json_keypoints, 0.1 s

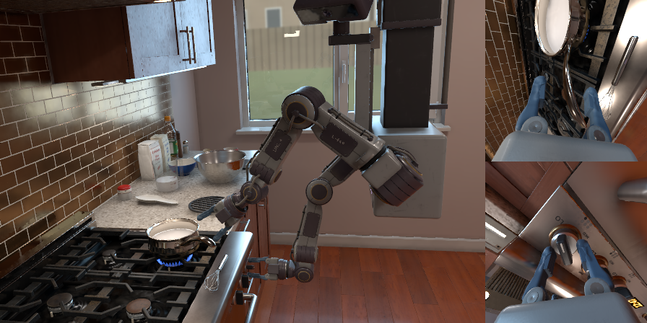R 455 -87 818, 100 3 0, -1 49 -87, 32. L 519 124 1065, 77 -4 -64, -63 15 -77, 58. Base. Camera 153 1145 1548, 24 -93 -27, -97 -23 -6
{"right": {"points": [334.6, -90.9, 818.0, 454.8, -100.2, 841.2, 454.2, -74.8, 795.6]}, "left": {"points": [427.0, 128.7, 1141.7, 495.0, 129.6, 1035.4, 543.8, 118.1, 1095.1]}, "base": [0.0, 0.0, 0.000]}

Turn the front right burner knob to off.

{"right": {"points": [335.0, -91.2, 817.7, 455.1, -92.8, 826.8, 454.9, -82.9, 809.1]}, "left": {"points": [427.0, 128.6, 1141.6, 495.0, 129.5, 1035.4, 543.8, 118.0, 1095.2]}}
